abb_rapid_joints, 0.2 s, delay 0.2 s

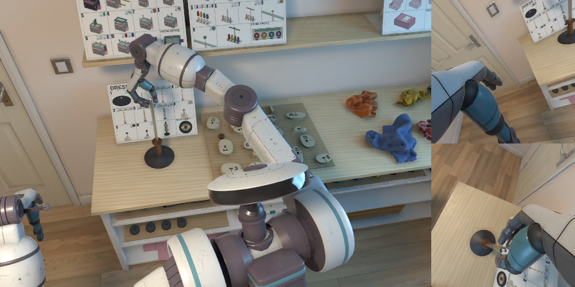R joints 134 -3 -95 34 107 -90 -26, 885 101 1159, -19 -41 -89, 39 80 -46, 23, tips 21 36 153, 30 80 155, 6 80 154. L joints 27 60 46 120 71 -103 7, 503 597 1106, 0 0 -100, -100 0 0, 119, tips 22 14 152, 30 -130 154, 6 -130 154. Torso joints 411. Base. Camera -305 301 2150, 63 -27 -73, -38 -92 1
T_ROB_R: MoveAbsJ [134.3,-3.4,-95.1,33.9,107.4,-90.2,-26.2], vmax, fine, tool0;
T_ROB_R: g_MoveTo 23.5;
T_ROB_R: Set_thumb [21.0,36.0,152.9];
T_ROB_R: Set_index [30.4,80.0,154.7];
T_ROB_R: Set_middle [6.1,79.8,154.4];
T_ROB_L: MoveAbsJ [26.9,60.3,45.8,119.8,71.4,-102.9,7.3], vmax, fine, tool0;
T_ROB_L: g_MoveTo 119.0;
T_ROB_L: Set_thumb [21.5,13.7,151.9];
T_ROB_L: Set_index [29.9,-129.7,153.6];
T_ROB_L: Set_middle [5.8,-130.2,154.5];
Set_torso [411.1];
Set_base [0.0,0.0,0.0];

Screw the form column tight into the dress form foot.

T_ROB_R: MoveAbsJ [133.9,-4.1,-94.0,32.9,107.3,-91.1,-32.7], vmax, fine, tool0;
T_ROB_R: g_MoveTo 12.0;
T_ROB_R: Set_thumb [21.1,41.2,152.9];
T_ROB_R: Set_index [29.6,72.0,154.8];
T_ROB_R: Set_middle [6.1,72.8,154.5];
Set_base [-0.1,0.0,0.0];
